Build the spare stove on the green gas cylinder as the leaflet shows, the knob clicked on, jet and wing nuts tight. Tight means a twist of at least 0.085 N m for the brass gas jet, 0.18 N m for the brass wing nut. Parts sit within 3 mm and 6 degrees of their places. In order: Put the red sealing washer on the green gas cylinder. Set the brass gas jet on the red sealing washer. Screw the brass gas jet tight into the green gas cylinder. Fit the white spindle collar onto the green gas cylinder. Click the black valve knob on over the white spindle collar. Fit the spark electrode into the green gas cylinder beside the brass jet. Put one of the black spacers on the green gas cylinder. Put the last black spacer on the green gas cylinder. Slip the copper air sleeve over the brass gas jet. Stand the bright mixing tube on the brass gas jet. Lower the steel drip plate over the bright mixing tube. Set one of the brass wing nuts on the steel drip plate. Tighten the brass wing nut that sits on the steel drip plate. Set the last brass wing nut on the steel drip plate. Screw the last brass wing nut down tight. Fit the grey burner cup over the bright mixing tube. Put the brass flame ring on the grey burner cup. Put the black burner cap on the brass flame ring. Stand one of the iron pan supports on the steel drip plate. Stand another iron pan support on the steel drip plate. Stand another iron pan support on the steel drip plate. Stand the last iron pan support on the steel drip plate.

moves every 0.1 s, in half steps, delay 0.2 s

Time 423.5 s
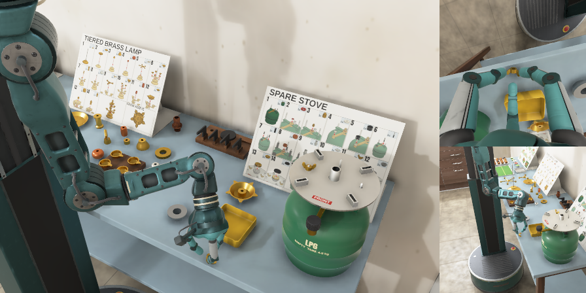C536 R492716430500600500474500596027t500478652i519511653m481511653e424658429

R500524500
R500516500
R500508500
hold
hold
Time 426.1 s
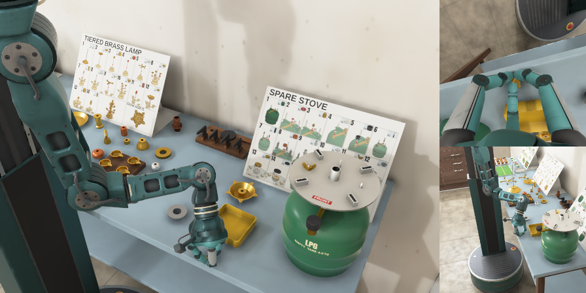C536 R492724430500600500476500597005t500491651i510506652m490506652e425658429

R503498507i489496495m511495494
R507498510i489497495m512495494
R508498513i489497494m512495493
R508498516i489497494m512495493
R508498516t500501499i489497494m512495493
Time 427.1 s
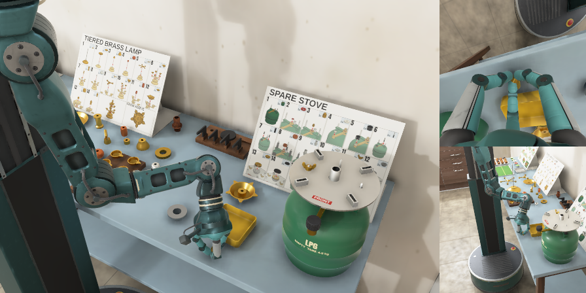C536 R495722435500600499476501597005t500491651i510506652m490506652e429658431

Ri488497494m513495493
Ri488497494m513495493
Ri488497494m513496493
Ri488497494m512496493
Ri488497494m513496493
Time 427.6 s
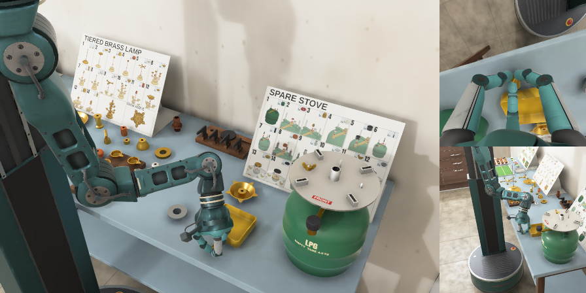C536 R496721436500600500476500597005t500491651i510506652m490506652e429658432

R500498500i488497494m512496494
R499488502501496498500i488497494m512496494
R497476505501490498500i488497494m512496494
R485470518501478496500i488497494m513496494
R473470535503464492500i488497494m513496494
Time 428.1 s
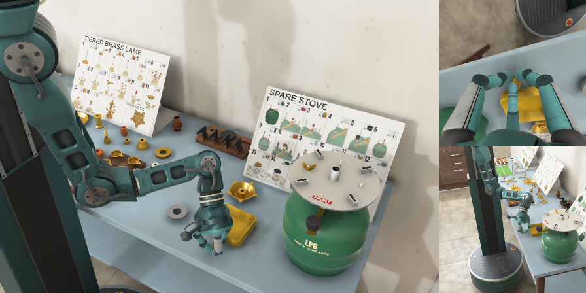C536 R496719436501600500474500597005t500491651i510506652m490506652e429658431

R461466556504454488500i487497494m514495493
R450464570502446487500t500502499i486497493m515495492
R444470583500442486500t500501500i487497494m514496493
R439478589500438483500t500502499i486497493m515495492
R441490590500436483500t500503499i484496492m516495491
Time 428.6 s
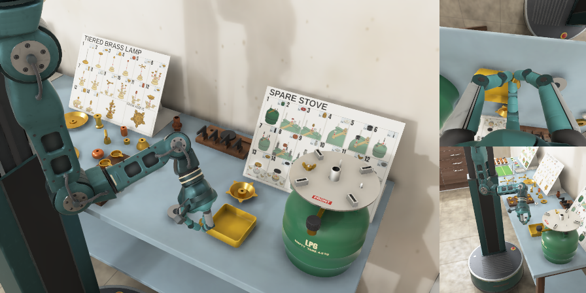C536 R486710450510599503438504579005t500491651i510506652m490506652e416659427

R444502590497436483500t500504498i484496491m517494490
R446516590496436482500i484496491m517494490
R446526590494438481500i484496492m517494491
R449534586493440483500t500502499i484497492m517495491
R452536581493442483500i485497493m517495491
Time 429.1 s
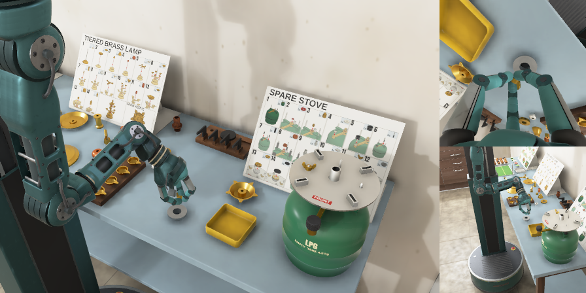C536 R471709475523597509407520530003t500492650i509505651m490506652e409658418

R459534572492446484500i485497492m517495490
R466530559490452486500i485497492m517495490
R476524544491460489500i485498492m517495490
R482518532493468490500i485498492m517495490
R491510516496482495500t500499500i487498493m515496492
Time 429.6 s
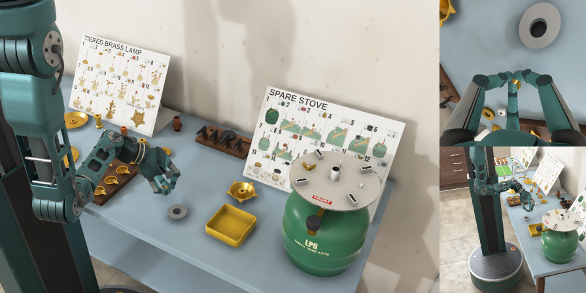C536 R460718494533593513409535480003t500492650i509505651m490506652e413659418

Rt500499501i489499495m513497494
Ri489499496m513497494
R498500499i489498495m513497494
Ri488498495m513497494
R500500500i488498494m513497494
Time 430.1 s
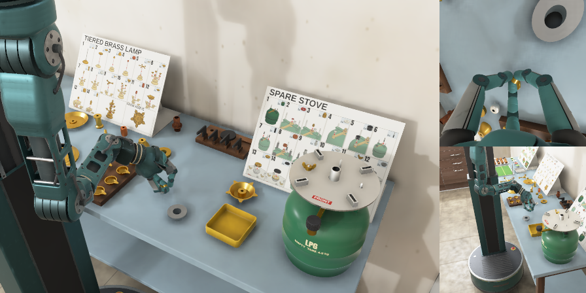C536 R459719497535593515413538469004t500491651i510506652m490506652e413659419

Ri488498494m513497494
Ri488498494m513497493
Ri488498495m513497494
R502506501497500508500i488498495m513497494
R503512502494498515500i488498495m513497494
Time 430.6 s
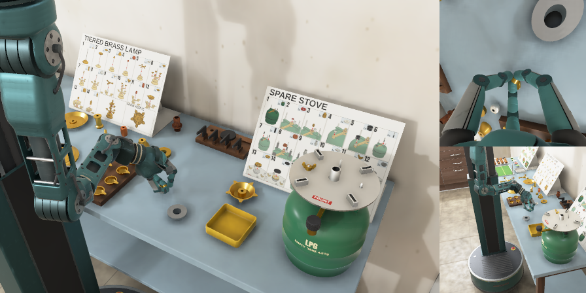C536 R458719497534593515413537469004t500491651i510505652m490506652e413659419

R503516502496500512500i488498494m513496493
R500518500i488498494m513497493
R498512499499500502500i488498494m513497494
Ri488498494m513497494
R500500500i489498494m513497493
